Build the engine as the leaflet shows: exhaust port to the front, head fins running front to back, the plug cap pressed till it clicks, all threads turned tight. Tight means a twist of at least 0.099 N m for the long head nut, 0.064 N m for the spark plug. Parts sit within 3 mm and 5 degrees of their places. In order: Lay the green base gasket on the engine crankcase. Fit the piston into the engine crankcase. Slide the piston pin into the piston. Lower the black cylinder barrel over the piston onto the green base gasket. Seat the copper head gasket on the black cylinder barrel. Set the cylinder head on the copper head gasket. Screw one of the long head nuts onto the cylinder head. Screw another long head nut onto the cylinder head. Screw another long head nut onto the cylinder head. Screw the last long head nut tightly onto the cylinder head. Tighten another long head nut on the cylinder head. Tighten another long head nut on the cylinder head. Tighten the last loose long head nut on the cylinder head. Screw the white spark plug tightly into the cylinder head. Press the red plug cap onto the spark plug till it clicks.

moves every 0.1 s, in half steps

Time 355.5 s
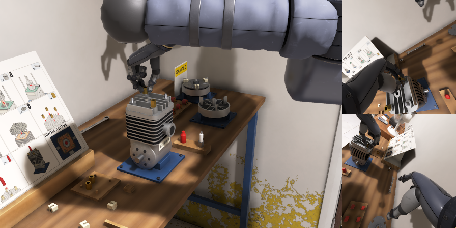C525 R472573560500600500432500427096t515488623i524604625m507606625r490540566l479539559e565520579 L483592490500600499591500459004t516463624i523444625m506444624r490460558l478459553e485530403

L496502499502604499500
L496502499501596498500
L496502499500586500500t498489496r500499499l500499499
L496502501502576501500e502488476
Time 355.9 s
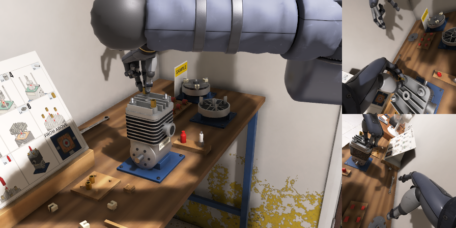C525 R472573560500600500432500427096t515488623i524604625m507606625r490540566l479539559e565520579 L483592490500600499541499409004t516463624i523444625m506444624r490459557l478459551e484529389

L496502501502570499500
L496502501502568499500r499498499
L496502501501568498500
L496502501501570498500e499554518
